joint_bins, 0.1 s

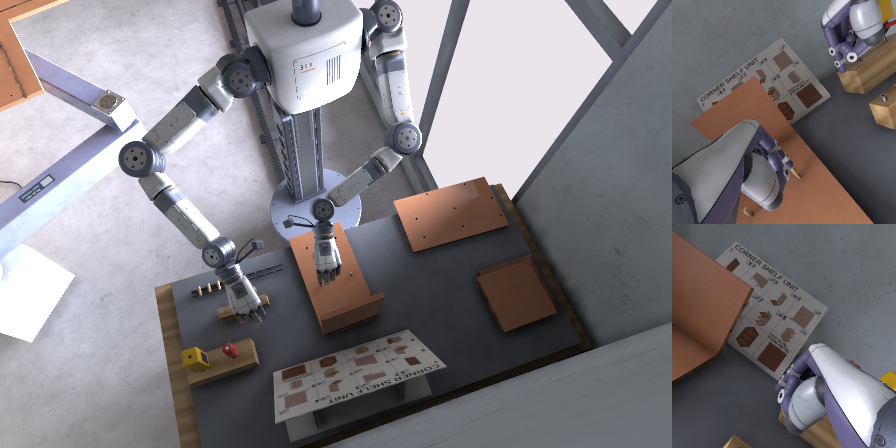R joints 29 72 -50 94 24 -17 60, 602 -429 132, 40 9 -91, 92 -1 40, 0, tips 21 44 80, 17 47 124, 7 44 74, -10 41 66, -23 39 60. L joints 56 -8 -93 68 -4 -57 89, 570 -228 80, 35 -21 -92, -88 27 -39, 0, tips 21 -44 81, 18 -47 124, 6 -43 74, -11 -41 66, -22 -39 60. Torso joints 834. Base. Camera 981 -389 1412, -38 20 -90, 45 89 0

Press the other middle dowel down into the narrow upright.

128 128 128 128 128 128 128 0 128 128 128 128 128 128 128 128 128 128 128 128 128 128 128 126 127 128 124 126 130 129 0 128 128 128 128 128 128 128 128 128 128 128 128 128 128 128 128 128 128 128
